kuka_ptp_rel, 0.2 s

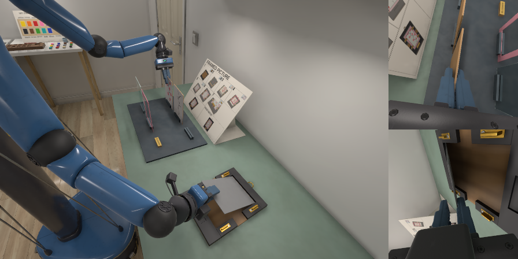R joints 53 10 73 61 -68 11, 512 -495 94, 84 22 -49, -50 -2 -87, 16. L joints 9 35 60 35 -101 84, 623 174 161, -3 -57 -82, -100 4 0, 6. Torso joints 827. Base. Camera 292 -724 624, 38 65 -65, 88 -46 5

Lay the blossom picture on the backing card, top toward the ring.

R: PTP_REL {A1 0.01, A2 0.03, A3 -0.06, A4 0.01, A5 0.00, A6 -0.02}
R: GRIP(23.7)
L: GRIP(0.3)
